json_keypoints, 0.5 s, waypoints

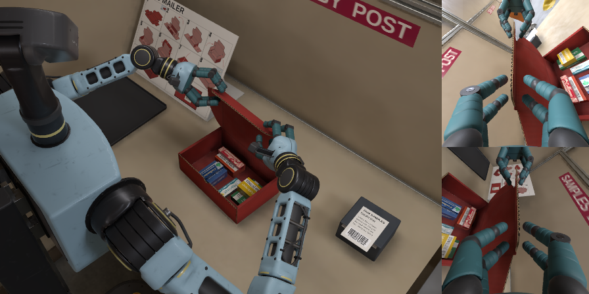R 522 -105 1058, 47 82 -31, 56 0 83, 23, tips 18 -20 130, 19 19 131, -19 20 131, -19 -19 131. L 524 94 1058, 46 -83 -31, -56 0 -83, 24, tips 19 20 131, 19 -20 131, -19 -20 131, -19 19 131. Base. Camera -88 -618 1919, 43 49 -76, 75 -66 0
{"right": {"points": [465.0, -203.5, 1096.1, 510.1, -104.8, 1040.6, 533.9, -105.0, 1076.1], "thumb": [18.4, -19.6, 130.4], "index": [18.6, 19.4, 131.0], "middle": [-18.6, 19.6, 130.6], "ring": [-18.6, -18.7, 130.6]}, "left": {"points": [468.2, 193.8, 1095.2, 511.4, 94.2, 1039.7, 535.8, 94.2, 1075.8], "thumb": [18.5, 20.1, 131.1], "index": [18.6, -19.6, 131.1], "middle": [-18.6, -19.7, 131.0], "ring": [-18.6, 19.1, 130.9]}, "base": [0.0, 0.0, 0.000]}

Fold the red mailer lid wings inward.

{"right": {"points": [461.7, -258.0, 1113.8, 495.0, -159.2, 1048.7, 515.5, -148.9, 1096.2], "thumb": [18.4, -24.7, 130.4], "index": [18.6, 24.3, 131.0], "middle": [-18.6, 24.7, 130.9], "ring": [-18.6, -24.9, 130.5]}, "left": {"points": [464.5, 248.2, 1113.2, 495.9, 148.7, 1048.3, 516.6, 138.3, 1095.5], "thumb": [18.5, 24.4, 131.1], "index": [18.6, -23.6, 131.1], "middle": [-18.6, -23.7, 131.0], "ring": [-18.6, 24.3, 130.9]}, "base": [0.0, -0.1, 0.000]}
